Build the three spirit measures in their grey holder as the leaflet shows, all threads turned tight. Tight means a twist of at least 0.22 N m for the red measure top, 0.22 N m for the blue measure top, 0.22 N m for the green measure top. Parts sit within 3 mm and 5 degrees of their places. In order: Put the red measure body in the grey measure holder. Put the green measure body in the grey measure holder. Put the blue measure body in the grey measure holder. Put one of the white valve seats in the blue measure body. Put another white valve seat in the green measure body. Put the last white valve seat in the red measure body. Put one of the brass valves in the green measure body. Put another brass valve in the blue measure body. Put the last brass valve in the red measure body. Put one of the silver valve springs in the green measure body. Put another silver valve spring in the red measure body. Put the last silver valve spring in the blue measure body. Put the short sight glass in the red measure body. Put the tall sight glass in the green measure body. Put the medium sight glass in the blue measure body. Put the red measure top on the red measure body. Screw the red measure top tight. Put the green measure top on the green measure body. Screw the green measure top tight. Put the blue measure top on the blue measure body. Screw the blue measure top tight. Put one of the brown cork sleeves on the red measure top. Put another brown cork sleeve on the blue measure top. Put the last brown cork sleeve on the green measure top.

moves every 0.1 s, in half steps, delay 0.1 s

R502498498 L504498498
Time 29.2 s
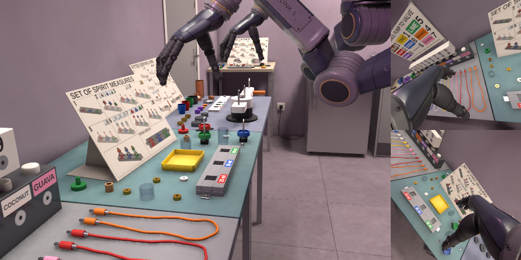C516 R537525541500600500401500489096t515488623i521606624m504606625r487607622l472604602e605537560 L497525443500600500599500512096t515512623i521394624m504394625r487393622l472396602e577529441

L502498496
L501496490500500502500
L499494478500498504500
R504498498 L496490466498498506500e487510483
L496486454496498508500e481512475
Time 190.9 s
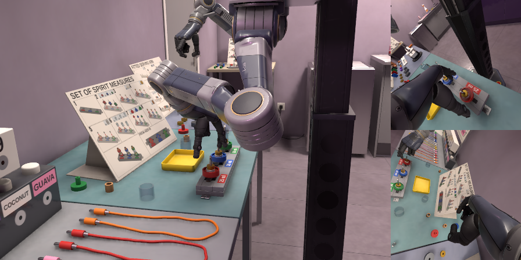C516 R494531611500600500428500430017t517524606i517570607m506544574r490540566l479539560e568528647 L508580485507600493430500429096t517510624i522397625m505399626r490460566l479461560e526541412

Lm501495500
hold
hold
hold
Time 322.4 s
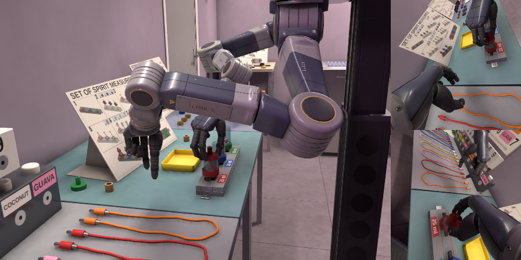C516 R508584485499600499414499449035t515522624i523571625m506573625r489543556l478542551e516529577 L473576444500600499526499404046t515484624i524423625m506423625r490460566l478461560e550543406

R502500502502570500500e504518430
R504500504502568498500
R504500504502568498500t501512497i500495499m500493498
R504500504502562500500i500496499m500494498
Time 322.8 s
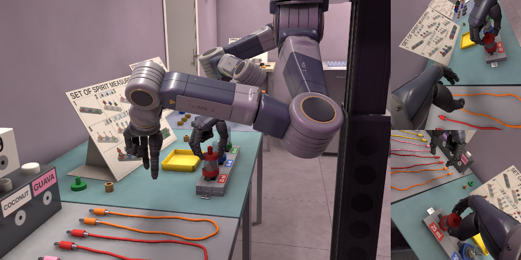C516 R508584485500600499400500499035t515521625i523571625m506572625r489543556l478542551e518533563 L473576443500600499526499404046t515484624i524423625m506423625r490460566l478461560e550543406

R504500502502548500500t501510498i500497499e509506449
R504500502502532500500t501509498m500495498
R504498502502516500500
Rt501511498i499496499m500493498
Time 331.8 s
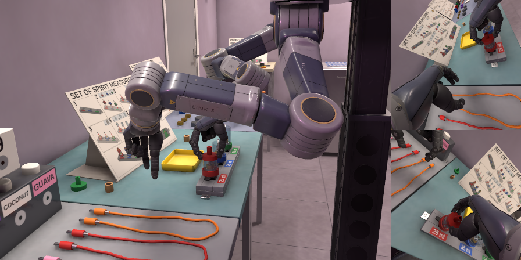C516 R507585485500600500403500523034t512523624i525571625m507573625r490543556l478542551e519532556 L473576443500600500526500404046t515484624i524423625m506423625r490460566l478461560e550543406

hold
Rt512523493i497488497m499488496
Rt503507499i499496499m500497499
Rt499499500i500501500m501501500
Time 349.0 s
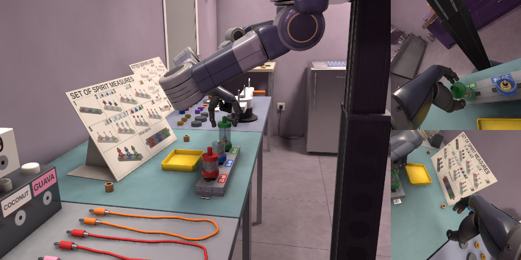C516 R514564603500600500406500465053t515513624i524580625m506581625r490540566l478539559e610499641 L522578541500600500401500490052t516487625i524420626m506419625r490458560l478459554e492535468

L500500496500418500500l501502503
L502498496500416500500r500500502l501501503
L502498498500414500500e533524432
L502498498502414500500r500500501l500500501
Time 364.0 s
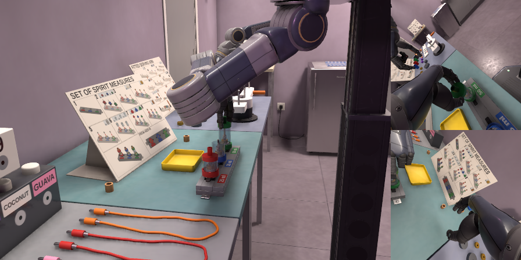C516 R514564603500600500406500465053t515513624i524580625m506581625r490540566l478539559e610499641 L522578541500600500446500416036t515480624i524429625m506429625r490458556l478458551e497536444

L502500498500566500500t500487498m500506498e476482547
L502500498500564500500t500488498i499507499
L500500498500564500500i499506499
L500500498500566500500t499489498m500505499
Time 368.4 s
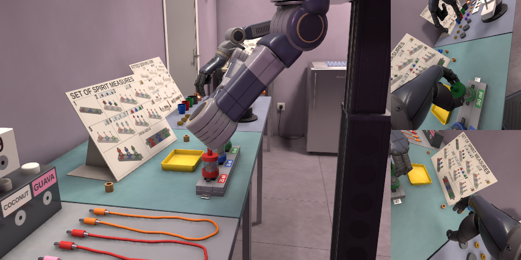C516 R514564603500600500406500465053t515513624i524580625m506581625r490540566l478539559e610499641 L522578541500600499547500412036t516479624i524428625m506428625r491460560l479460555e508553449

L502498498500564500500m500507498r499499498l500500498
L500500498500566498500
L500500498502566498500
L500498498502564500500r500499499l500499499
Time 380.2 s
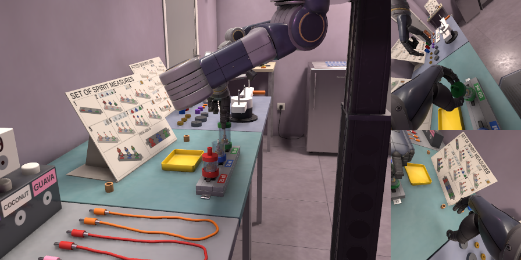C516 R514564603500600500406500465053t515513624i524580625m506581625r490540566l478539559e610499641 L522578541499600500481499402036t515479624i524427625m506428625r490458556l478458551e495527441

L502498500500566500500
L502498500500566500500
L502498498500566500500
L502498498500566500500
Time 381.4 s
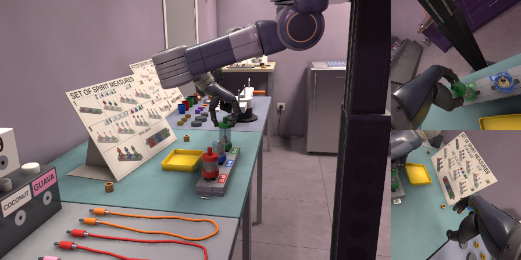C516 R514564603500600500406500465053t515513624i524580625m506581625r490540566l478539559e610499641 L522578541500600500401500511036t514479624i524427625m506427625r490458556l478458551e488523473

Lt501501500i500499500m500499500
L500500496500498502500t501502500i500498500m500498500
L502500498500494500500t501503500i500496500m500497500
L502498498500482500500t500504500i500496500m500496500e499500484
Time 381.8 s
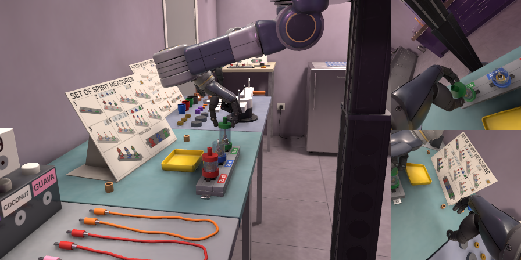C516 R514564603500600500406500465053t515513624i524580625m506581625r490540566l478539559e610499641 L522578540500600500401500515040t515481625i524426625m506426625r490458556l478458551e488522473

L502498498500464500500t500505500i500495500m500495500r500500503l500502504
L500500498500444500500r500501504l500501503e501506446
L500500498500430500500r500502507l501502506
L500498498500424500500m500499500r500501504e508506425
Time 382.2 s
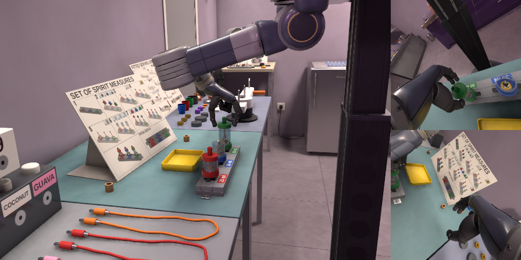C516 R514564603500600500406500465053t515513624i524580625m506581625r490540566l478539559e610499641 L522578541500600499401500488050t515486625i524421625m506421625r490458558l478460554e488523466

L502498498502422500500r500500504l500500503
L502500498500422502500r500500502l500500502
L502500498500422500500r500500502l500500502e513492439
L502498498502420500500r500500502
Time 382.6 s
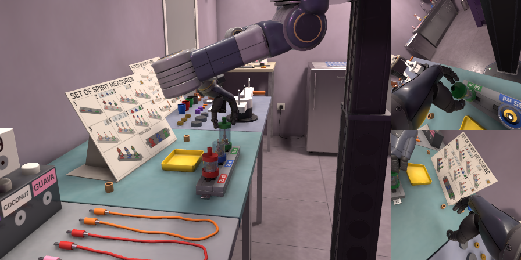C516 R514564603500600500406500465053t515513624i524580625m506581625r490540566l478539559e610499641 L522578541500600499424499435051t515487624i524420625m506420625r490459564l478460558e490525450

L500498498500422500500r500500502
L502500498500424500500r500501501
L502500496500424500500e515528485
L502500498500424500500
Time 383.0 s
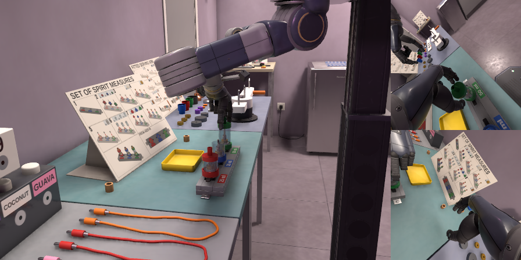C516 R514564603500600500406500465053t515513624i524580625m506581625r490540566l478539559e610499641 L522578541500600499474499403051t515487624i524420625m506420625r490459566l479461559e493523442

L500498500500422500500
L500498500500420502500
L500498498500420502500
L500500498500420502500
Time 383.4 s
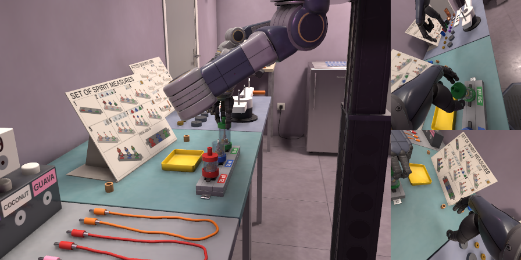C516 R514564603500600500406500465053t515513624i524580625m506581625r490540566l478539559e610499641 L522578541501600500540500408051t515487624i524420625m506420625r490460566l479461559e499541448

L500502498498422500500
L500502496498436500500
L502502496498454502500e513526557
L502502496498474502500
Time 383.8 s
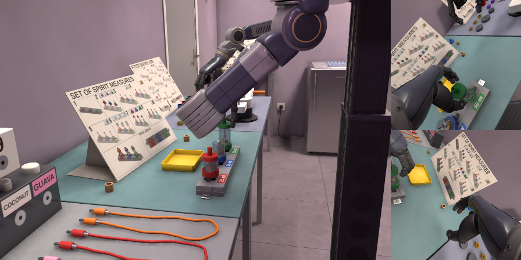C516 R514564603500600500406500465053t515513624i524580625m506581625r490540566l478539559e610499641 L522578541501600501578500437051t515487624i524420625m506420625r490460566l479461559e503550459

hold
hold
L504500496t500498500i500502500m500502500
L506498496t501494500i499503500m500503500
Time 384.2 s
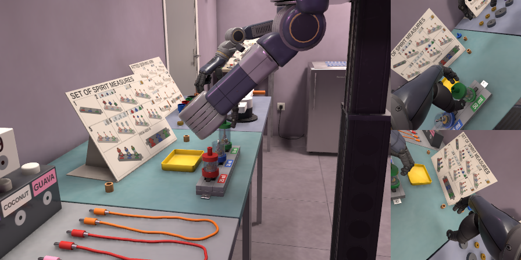C516 R514564603500600500406500465053t515513624i524580625m506581625r490540566l478539559e610499641 L522578541500600500585500447051t515487624i524420625m506420625r490460566l479461559e504552464

Lt500497500i500503500m500503500
L504500498t500490500i500510500m500510500
Lt500493499i500504500m500504499
Lt501480495i499509498m500509497r500500498l500500498
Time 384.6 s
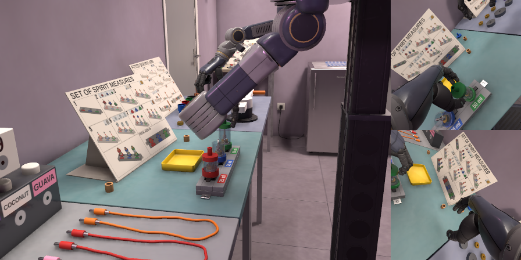C516 R514564603500600500406500465053t515513624i524580625m506581625r490540566l478539559e610499641 L522578540500600500585500447039t515480625i524426625m506426626r490460566l479461559e504552464

Lt503469490i498514496m499514495r500500497l501500497
Lt503468490i498517496m499516495
L502498496500508500500t503469490i498518496m499517495r500500497l501499498
L502500496500516500500r500500497l501500498
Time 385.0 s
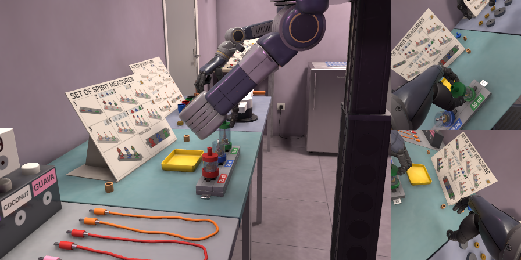C516 R514564603500600500406500465053t515513624i524580625m506581625r490540566l478539559e610499641 L522578540500600500584500446035t515477624i524426625m506427625r490460563l479461557e504552464

L502500498500526500500t503468489l500500498
L502500498500538500500t502468489r500500497l500500498
L500500496500548500500e481460443
L502500496500552500500r500499497l500499498
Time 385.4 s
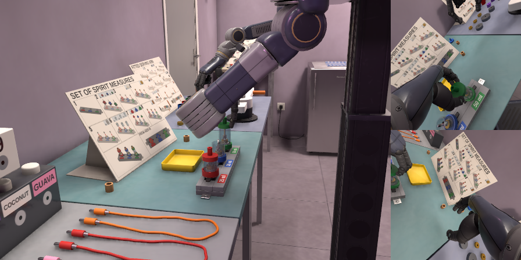C516 R514564603500600500406500465053t515513624i524580625m506581625r490540566l478539559e610499641 L522578540500600500569500427035t516478624i523427625m505428625r490460560l479460554e500546454

L502500498500554500500
L502500498500556498500
L502500496502556498500t501468489r499499498l500499498e486444453
L502500496502556500500
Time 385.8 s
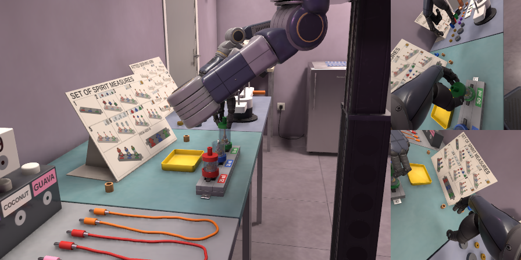C516 R514564603500600500406500465053t515513624i524580625m506581625r490540566l478539559e610499641 L522578540500600499538499408035t516478624i523427625m505427625r490459558l479459552e498539446

L500500496500556500500
L500500498500556498500r500498499
L502500498500556498500
L502500498500556500500
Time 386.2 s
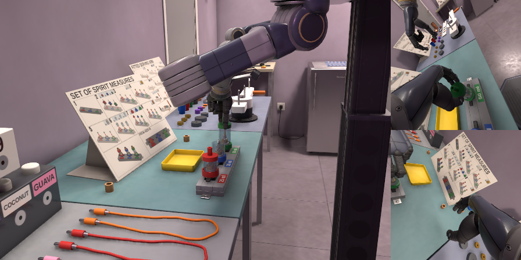C516 R514564603500600500406500465053t515513624i524580625m506581625r490540566l478539559e610499641 L522578540500600500496500400035t515477624i523427625m505427625r490458556l478458551e494525441

L500500498500554500500
L500500498500554500500
L502500498500556500500
L502500498500558500500
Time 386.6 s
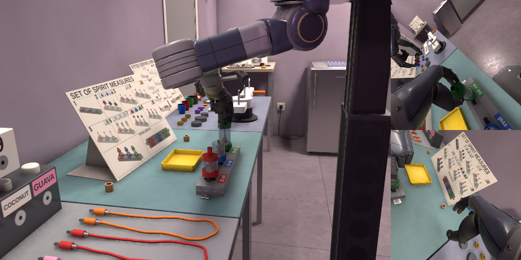C516 R514564603500600500406500465053t515513624i524580625m506581625r490540566l478539559e610499641 L522578540500600499451499413035t516477624i523427625m505427625r490457556l478459551e491519445

L502500498500556500500
L502500498500556500500t500472491i499516497m501514496
L502498498500552500500t500468489i499517496m501515495e492506540
L502498498500548500500t499468489
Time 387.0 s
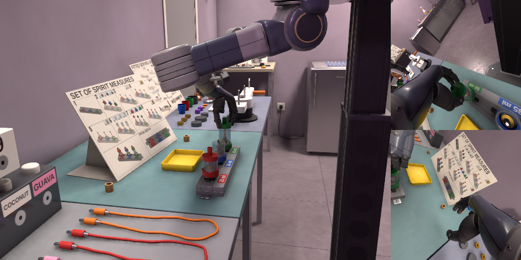C516 R514564603500600500406500465053t515513624i524580625m506581625r490540566l478539559e610499641 L522578540500600499422500437035t516478624i523427625m505428625r490457556l478459551e489521451

L502500496500542500500e492496538
L502500496500538500500
L502500498500538500500
L502500498500538500500
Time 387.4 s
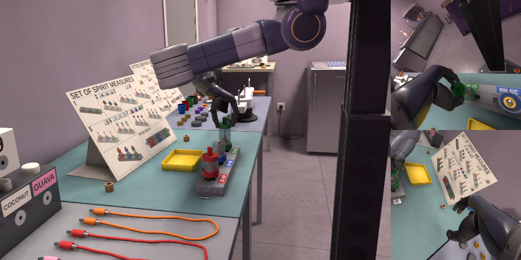C516 R514564603500600500406500465053t515513624i524580625m506581625r490540566l478539559e610499641 L522578540500600500406500465035t516477624i524427625m506428625r490457556l478459551e488521459

L502500496500538500500e496494538
L504498496500538500500t496469489
L504500496500538500500
L502500498500536500500
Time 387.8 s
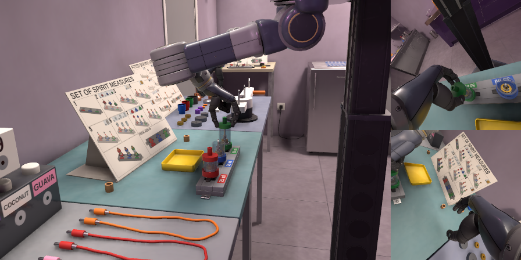C516 R514564603500600500406500465053t515513624i524580625m506581625r490540566l478539559e610499641 L522578540500600500400500496034t519477624i524428625m506428625r490457556l478459551e487520469

L502498498500524500500t493469489
L504498496500514500500
L504500496500510500500e499492510
L502500496500508500500
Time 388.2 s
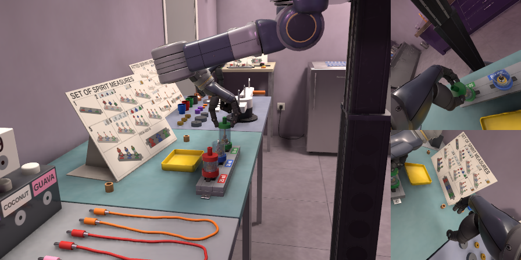C516 R514564603500600500406500465053t515513624i524580625m506581625r490540566l478539559e610499641 L522578540500600500401500511033t520477624i524428625m505429625r490457556l478459551e487520472

L502498496500508500500t491469489
L502498498500508500500
Lt490469489
hold
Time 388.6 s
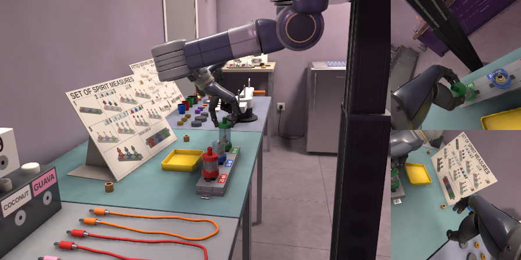C516 R514564603500600500406500465053t515513624i524580625m506581625r490540566l478539559e610499641 L522578540500600500401500514033t520477624i524428625m505429625r490457556l478459551e487519473

Lt489469489
hold
Lt496477493i499512497m501511496
Lt497492498i500504499m500504499
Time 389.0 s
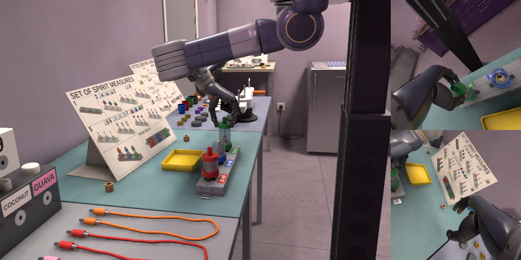C516 R514564603500600500406500465053t515513624i524580625m506581625r490540566l478539559e610499641 L522578540500600500401500514033t519477624i524428625m505428625r490457556l478459551e487519473

Lt500501500i500499500m500499500
Lt499502500i500498500m500498500
L502500496t499503500i500496500m500496500
Lt499503500i500495500m500496500
Lt497509500i500494500m501492500r500502504l500501504
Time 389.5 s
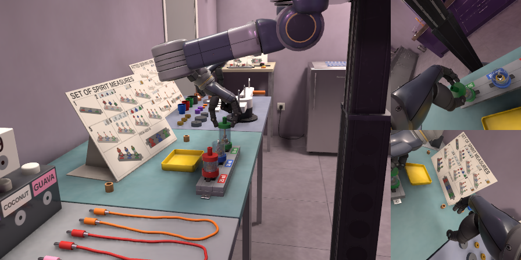C516 R514564603500600500406500465053t515513624i524580625m506581625r490540566l478539559e610499641 L522578540500600500401500515040t520480624i524425625m505425625r490457556l478459551e487519473

Lt496507500i499496500m501495500l500501503
Lt496504500r500502507l501502506
Ll500501503
Lr500500504l500500503
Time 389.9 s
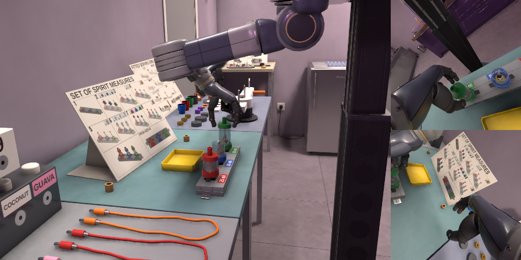C516 R514564603500600500406500465053t515513624i524580625m506581625r490540566l478539559e610499641 L522578540500600500401500516052t516487624i524420625m506420625r490459561l479460555e487519474

Lr500500502l500500502
Lr500500502
Lr500500502l501500502
hold
R500498498t500498500i500502500m500501500 L502496498l500500501
R486500503 L502480498500500502500
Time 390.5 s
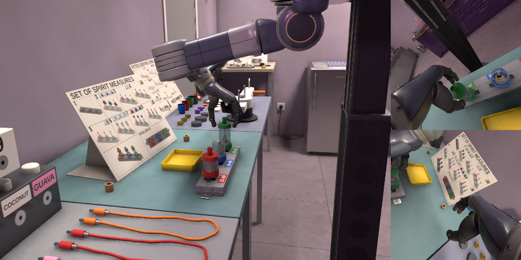C516 R514564603500600500406500465053t515513624i524580625m506581625r490540566l478539559e610499641 L522578540500600500401500516051t515487624i523420625m506420625r490459565l479460559e487519474

R470504508e464500510 L502462498
R453510512500502500500m500501500 L500456496
R437518517502504500500 L498458494500496500500
R423526520502506500500 L493470480500486500500e496484470
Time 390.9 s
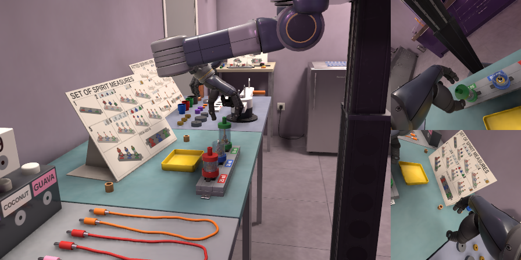C516 R506565606500600500406500466056t515511624i524582625m506582625r490540566l478539559e599500644 L522570540499600500401500515051t515487624i523420625m506420625r490459566l478461559e486515473

R413530522500506500500 L484482467500476500500e497488444
R409530523500506502500 L480490457500470500500e500494430
R409532525502508502500 L477494451500466500500
R409530527502508502500e419524492 L475498449500466500500
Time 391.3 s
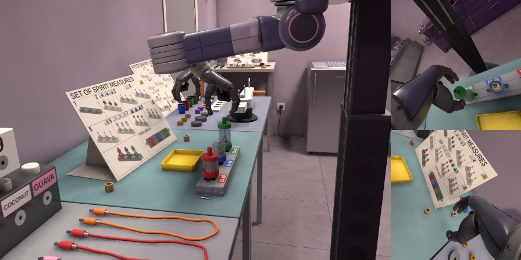C516 R486573612501600500404501471056t515511624i524582625m506582625r490540566l478539559e581507644 L518567533499600499400499496051t515487624i523420625m506420625r490459566l478461559e486514458

R409530527502508502500e419522486 L475500451500466500500
R409532527502508502500e415532478 L473500451500464500500
R409532525500506502500e416536472 L471500447500464500500
R409532525500506502500e420532466 L471502445500466500500
